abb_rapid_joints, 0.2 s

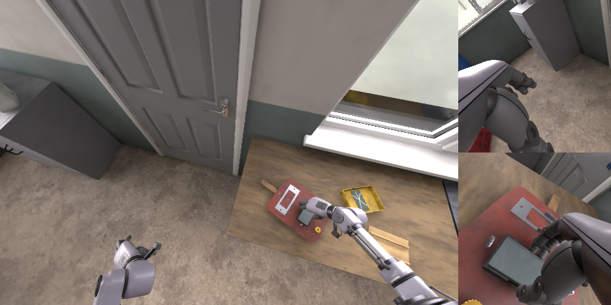R joints -31 39 95 68 -37 -54, 243 -428 44, -5 -3 -100, 80 60 -6, 48, tips 16 14 124, 23 77 126, 5 76 125, -12 42 59, -27 39 53. L joints -32 26 130 164 75 -107, 293 325 179, 13 1 -99, -61 -79 -9, 96, tips 15 12 123, 26 -105 124, 5 -106 125, -16 -106 122, -40 -102 103. Torso joints 659. Base. Head -15 63. Camera 221 -16 952, 44 -12 -89, -26 -97 0
T_ROB_R: MoveAbsJ [-31.3,38.8,94.6,68.0,-37.4,-54.2], vmax, fine, tool0;
T_ROB_R: g_MoveTo 47.6;
T_ROB_R: Set_thumb [15.5,13.8,123.9];
T_ROB_R: Set_index [23.2,76.6,125.7];
T_ROB_R: Set_middle [5.0,76.2,125.1];
T_ROB_R: Set_ring [-11.6,41.9,58.8];
T_ROB_R: Set_little [-27.4,38.7,53.1];
T_ROB_L: MoveAbsJ [-31.7,25.9,129.6,163.9,75.4,-106.8], vmax, fine, tool0;
T_ROB_L: g_MoveTo 96.0;
T_ROB_L: Set_thumb [15.0,12.0,123.1];
T_ROB_L: Set_index [25.9,-105.4,124.4];
T_ROB_L: Set_middle [5.0,-106.2,125.3];
T_ROB_L: Set_ring [-16.1,-106.4,121.7];
T_ROB_L: Set_little [-39.7,-102.0,103.2];
Set_torso [659.3];
Set_base [0.0,0.0,0.0];
Set_head [-14.9,62.9];

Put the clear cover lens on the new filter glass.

T_ROB_R: MoveAbsJ [-31.7,39.8,93.5,74.5,-34.8,-59.6], vmax, fine, tool0;
T_ROB_R: g_MoveTo 33.0;
T_ROB_R: Set_thumb [15.1,21.2,123.6];
T_ROB_R: Set_index [23.2,74.5,125.5];
T_ROB_R: Set_middle [5.0,73.4,124.6];
T_ROB_R: Set_ring [-11.4,41.2,59.3];
T_ROB_L: MoveAbsJ [-31.7,26.0,129.6,163.9,75.4,-106.8], vmax, fine, tool0;
Set_base [-0.1,-0.1,0.0];
